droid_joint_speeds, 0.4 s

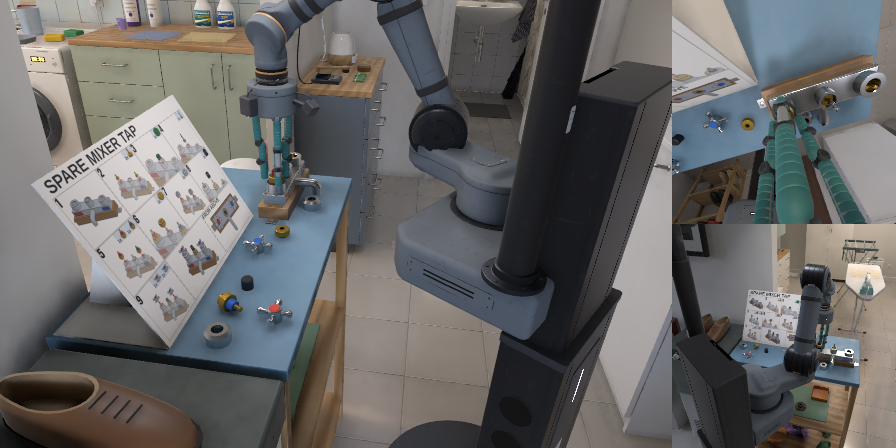R joints 14 -42 18 107 -17 64 -48, 507 120 94, 0 0 -100, 85 -52 0, 37. Torso joints 736. Base. Camera -286 796 563, 58 -64 -50, -73 -68 2

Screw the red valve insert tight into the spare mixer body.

[0.13, -0.18, 0.05, -0.08, -0.02, 0.04, -1.88, 0.71, 0.000, 0.000, 0.000, 0.000]
